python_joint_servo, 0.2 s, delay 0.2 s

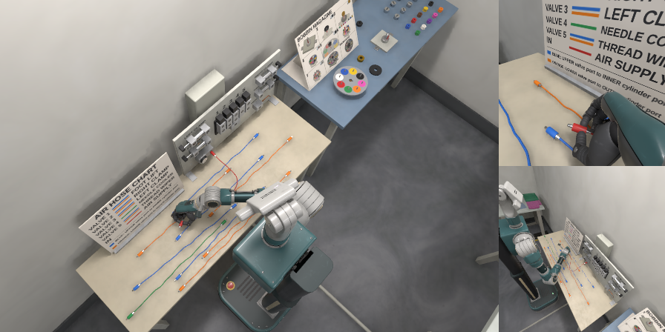R joints 11 18 -45 96 35 -44 28, 423 109 35, -20 51 -83, 93 37 0, 0, tips 17 35 106, 19 56 108, 6 43 68, -9 40 60, -21 40 54. Torso joints 783. Base. Camera -30 268 1702, 23 -31 -92, -73 -68 4
arm.servo_j([0.184, 0.319, -0.780, 1.680, 0.606, -0.774, 0.492])
arm.gripper.move(0.000)
arm.move_thumb(0.017, 0.035, 0.106)
arm.move_index(0.019, 0.056, 0.108)
arm.move_middle(0.006, 0.043, 0.068)
arm.move_ring(-0.009, 0.040, 0.060)
arm.move_little(-0.021, 0.040, 0.054)
torso.move(0.783)
base.move(0.000, 0.000, 0.000)

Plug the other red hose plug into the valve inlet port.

arm.servo_j([0.040, 0.514, -0.568, 1.926, 0.727, -0.839, 0.686])
arm.move_thumb(0.018, 0.045, 0.100)
arm.move_index(0.020, 0.045, 0.102)
arm.move_middle(0.006, 0.044, 0.064)
arm.move_ring(-0.009, 0.041, 0.057)
arm.move_little(-0.021, 0.041, 0.051)
base.move(0.000, 0.000, -0.001)
